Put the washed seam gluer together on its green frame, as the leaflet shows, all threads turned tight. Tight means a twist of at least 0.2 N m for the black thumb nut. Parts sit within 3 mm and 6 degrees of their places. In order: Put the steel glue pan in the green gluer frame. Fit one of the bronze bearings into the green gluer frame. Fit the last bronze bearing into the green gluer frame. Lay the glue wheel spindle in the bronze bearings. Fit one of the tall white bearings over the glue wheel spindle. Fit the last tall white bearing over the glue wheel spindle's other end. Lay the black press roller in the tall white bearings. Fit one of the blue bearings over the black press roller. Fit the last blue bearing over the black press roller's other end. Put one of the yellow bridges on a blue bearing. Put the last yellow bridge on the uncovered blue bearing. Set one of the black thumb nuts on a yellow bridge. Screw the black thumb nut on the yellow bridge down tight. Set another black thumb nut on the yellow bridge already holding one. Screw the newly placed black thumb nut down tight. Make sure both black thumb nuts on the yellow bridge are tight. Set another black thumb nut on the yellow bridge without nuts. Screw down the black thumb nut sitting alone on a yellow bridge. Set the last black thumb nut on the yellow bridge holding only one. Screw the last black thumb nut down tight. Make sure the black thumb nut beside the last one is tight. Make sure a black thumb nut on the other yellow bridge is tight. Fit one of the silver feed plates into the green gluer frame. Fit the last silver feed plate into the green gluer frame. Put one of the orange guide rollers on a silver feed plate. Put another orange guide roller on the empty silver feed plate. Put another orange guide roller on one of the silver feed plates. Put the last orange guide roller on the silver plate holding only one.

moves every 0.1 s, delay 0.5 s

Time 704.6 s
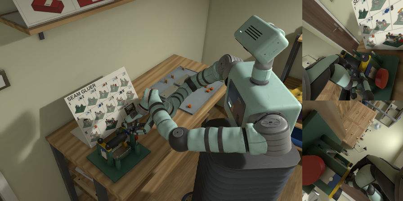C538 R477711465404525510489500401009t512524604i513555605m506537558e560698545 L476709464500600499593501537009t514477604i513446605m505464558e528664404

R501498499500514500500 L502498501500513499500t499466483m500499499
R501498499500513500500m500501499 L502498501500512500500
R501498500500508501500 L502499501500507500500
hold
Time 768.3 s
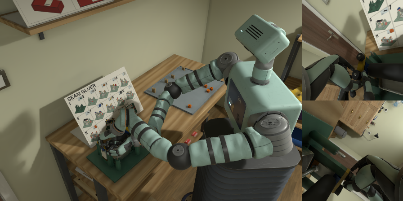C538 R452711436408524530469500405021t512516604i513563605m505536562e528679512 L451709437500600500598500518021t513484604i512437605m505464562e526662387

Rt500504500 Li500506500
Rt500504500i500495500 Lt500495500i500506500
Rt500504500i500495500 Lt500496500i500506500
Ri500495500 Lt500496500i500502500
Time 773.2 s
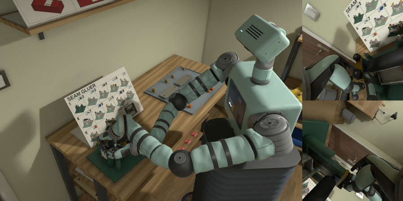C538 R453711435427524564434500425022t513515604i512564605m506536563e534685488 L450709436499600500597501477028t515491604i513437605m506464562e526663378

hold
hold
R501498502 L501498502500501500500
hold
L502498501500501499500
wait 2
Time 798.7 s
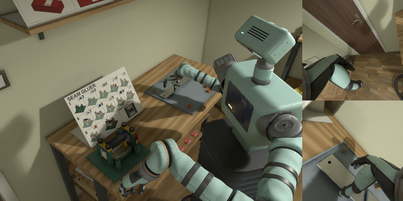C538 R532736592500600500421500562068t513499604i520579605m505580605e613704542 L485675357500600500597500523020t513484604i512438605m505464562e569646322

hold
hold
Rt500504500i500498500m500497500
Rt500506500i500496500m500495500
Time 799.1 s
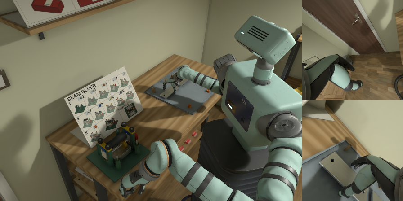C538 R531741592500600500421500562068t513499604i520579605m505580605e612706539 L485675357500600500597500523020t513484604i512438605m505464562e569646322

Rt500506500i500496500m500495500
Rt500506500i500496500m500495500
Rt500506500i500496500m500495500
Rt500505500i500496500m500495500
Rt500500501i500495500m500495500
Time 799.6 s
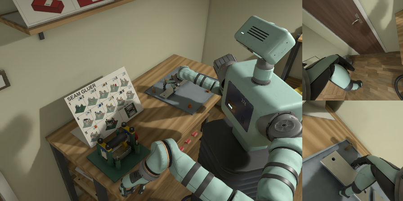C538 R531742592500600500421500562063t513502604i520578605m505577605e612706539 L485675357500600500597500523020t513484604i512438605m505464562e569646322

Rt500499500i500495500m501500500
Rt500503500i500499500m500499500
Rt501512499i500499500m500497499
Rt501519498i499495500m500493499
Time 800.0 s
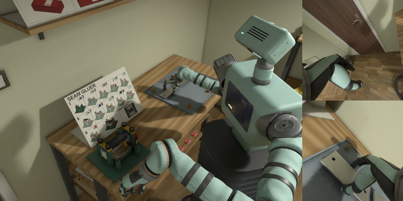C538 R531742592500600500421500562052t513507604i520573605m505572605e612706539 L485675357500600500597500523020t513484604i512438605m505464562e569646322

Rt501520498i499492500m500491499
Ri499490499m500490498
Rm500489498
hold
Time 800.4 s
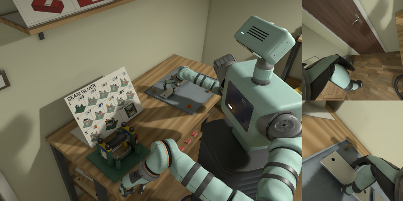C538 R531742592500600500421500562051t513507604i520571605m505571605e612706539 L485675357500600500597500523020t513484604i512438605m505464562e569646322

Rt501519497
hold
R501497500
R501491500
R501482499
R500472497
R498465494
R490463484
R481466473
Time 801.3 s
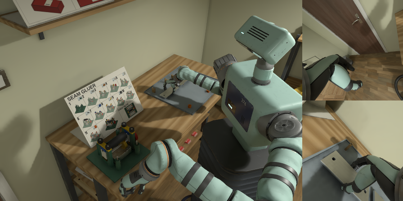C538 R531742592500600500421500562049t513509605i520570605m506570605e612706539 L485675357500600500597500523020t513484604i512438605m505464562e569646322

R475473466
R473479461e473508500
R472482459499501500500e468510497
R472482459e465509496
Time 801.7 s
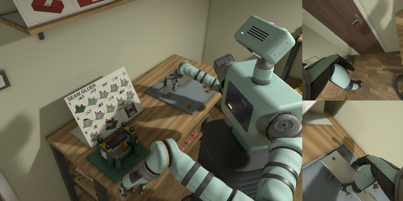C538 R530729589500600500421500562049t513509605i520570605m506570605e612703544 L485675357500600500597500523020t513484604i512438605m505464562e569646322

R472482460
R472483459500501500500
R472483459
R472482460
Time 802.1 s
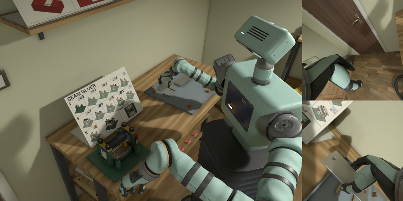C538 R519718574500600500422500562049t513509605i520570605m506570605e601706544 L485675357500600500597500523020t513484604i512438605m505464562e569646322

R472482459
R472483459499500500500
R472484459
R472484459500501500500
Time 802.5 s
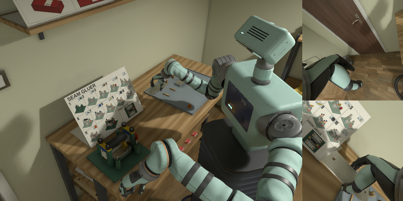C538 R506711556500600500423500564049t513509605i520570605m506570605e582710540 L485675357500600500597500523020t513484604i512438605m505464562e569646322

R472485459
R472487458
R472488458
R472489459499501501500
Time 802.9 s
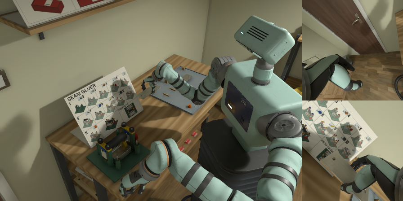C538 R493705537500600500423500564049t513509605i520570605m506570605e561711527 L485675357500600500597500523020t513484604i512438605m505464562e569646322

R472490459t500519497
R471492459
R471494458500500500500
R472496459500501500500e477480486
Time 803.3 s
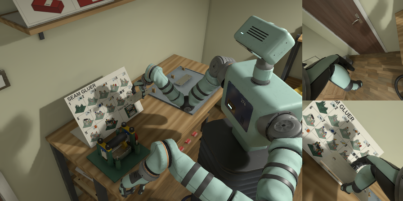C538 R479699519501600500424500565049t513509605i520570605m506570605e546708511 L485675357500600500597500523020t513484604i512438605m505464562e569646322

R471497459e477478489
R471499459e478476488
R472505460499500501500e480476489
R474513462e482477492
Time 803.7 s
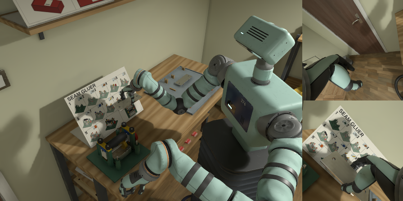C538 R466696500500600500424500566049t512509604i520570605m506570605e535701500 L485675357500600500597500523020t513484604i512438605m505464562e569646322

R480523471499501501500e488484496
R487531482
R493532491
R498528498
